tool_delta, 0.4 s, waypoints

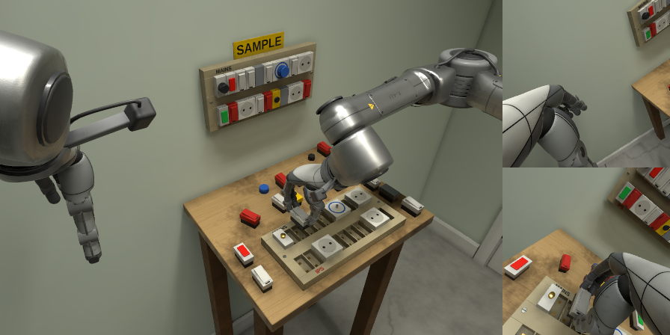R 97 523 531, -1 100 0, -55 -1 83, 40, tips 14 23 134, 26 78 136, 7 79 135, -11 46 61. L -209 290 295, 0 100 0, 56 0 -83, 104, tips 9 10 133, 25 -112 135, 6 -113 135, -11 -113 131. Base. Camera 605, -1 60 80, 100 2 0

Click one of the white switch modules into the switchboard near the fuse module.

R499500502501499500485t503533489i499482495m499482494r500501499 L499500501500500500500 B500500500
